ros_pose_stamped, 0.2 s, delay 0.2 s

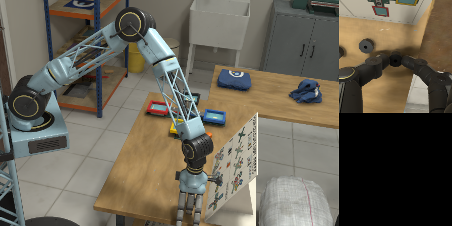R 548 -452 46, 2 3 -100, -52 -86 -4, 20, tips 0 -22 175, 30 103 172, 0 20 177, -30 104 173. Base. Camera -27 -1409 1117, 37 77 -52, 92 -39 7
pose: {position: {x: 0.5480, y: -0.4521, z: 0.0465}, orientation: {x: -0.963, y: 0.268, z: -0.005, w: 0.018}}
gripper: {position: 0.0195}
thumb: {thumb_x: 0.0000, thumb_y: -0.0225, thumb_z: 0.1748}
index: {index_x: 0.0303, index_y: 0.1034, index_z: 0.1721}
middle: {middle_x: 0.0000, middle_y: 0.0203, middle_z: 0.1768}
ring: {ring_x: -0.0303, ring_y: 0.1037, ring_z: 0.1730}
base: {forward: 0.0000, left: 0.0000, turn_left: 0.000}

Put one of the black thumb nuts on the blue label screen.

pose: {position: {x: 0.5789, y: -0.4001, z: 0.1193}, orientation: {x: -0.984, y: 0.176, z: -0.003, w: 0.014}}
gripper: {position: 0.0046}
thumb: {thumb_x: 0.0000, thumb_y: -0.0077, thumb_z: 0.1691}
index: {index_x: 0.0303, index_y: 0.0948, index_z: 0.1764}
middle: {middle_x: 0.0000, middle_y: -0.0038, middle_z: 0.1668}
ring: {ring_x: -0.0303, ring_y: 0.1080, ring_z: 0.1702}
